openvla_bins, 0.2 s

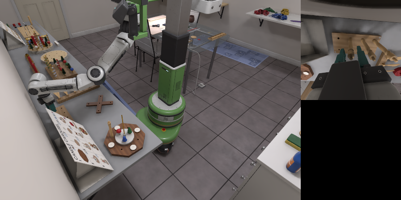R -644 60 1170, -1 75 66, -81 -39 43, 38. Base. Camera 1718, 1 -75 -66

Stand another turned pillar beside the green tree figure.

128 129 129 128 128 128 0 128 128 128
